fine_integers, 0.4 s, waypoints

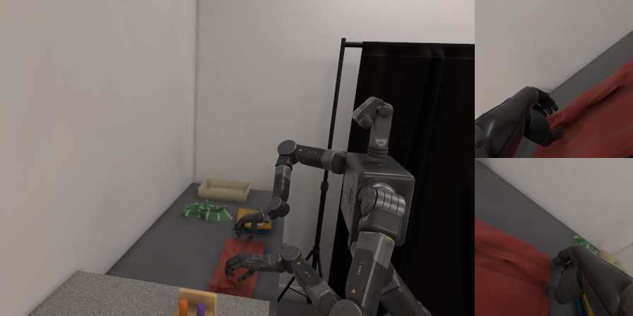R 465 -167 33, 21 -4 -98, 96 -20 21, 33, tips 15 23 125, 21 71 126, 4 70 125, -13 70 122, -27 72 109. L 454 146 46, 57 0 -82, -82 0 -57, 33, tips 15 -23 124, 21 -71 125, 4 -71 125, -13 -70 122, -28 -72 109. Base. Camera 307 1186 760, 15 -96 -26, -98 -17 6
46483,-16714,3318,23007,18739,2030,3270,1530,2274,12452,2117,7051,12569,429,7038,12514,-1267,6982,12159,-2725,7219,10937,45404,14625,4608,-18674,18740,-5893,3269,1500,-2299,12435,2080,-7082,12510,376,-7054,12514,-1271,-7012,12187,-2764,-7172,10936,0,0,0

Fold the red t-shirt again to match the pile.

46358,-16751,3610,23042,18850,1979,3345,1543,2076,12439,2119,7278,12541,415,7303,12510,-1267,7312,12171,-2717,7531,10934,45016,14638,4665,-18677,18748,-5887,3392,1500,-2062,12447,2066,-7300,12503,397,-7351,12491,-1255,-7330,12172,-2730,-7530,10919,20,-33,2
